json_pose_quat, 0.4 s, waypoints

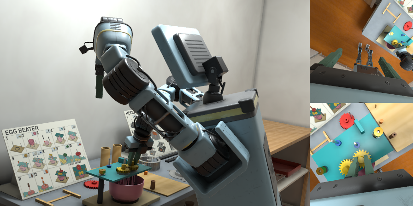R 407 -207 996, 28 -24 -93, -65 -76 0, 17. L 407 161 1332, 0 0 -100, 0 -100 0, 110. Base. Camera -104 1510 1544, 24 -96 -16, -96 -26 9
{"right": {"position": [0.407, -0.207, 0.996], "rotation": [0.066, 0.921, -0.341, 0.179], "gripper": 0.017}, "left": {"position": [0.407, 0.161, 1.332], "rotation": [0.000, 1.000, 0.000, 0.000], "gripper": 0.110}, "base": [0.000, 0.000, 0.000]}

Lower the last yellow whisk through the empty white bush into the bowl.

{"right": {"position": [0.407, -0.207, 0.992], "gripper": 0.000}, "left": {"position": [0.406, 0.161, 1.332]}}
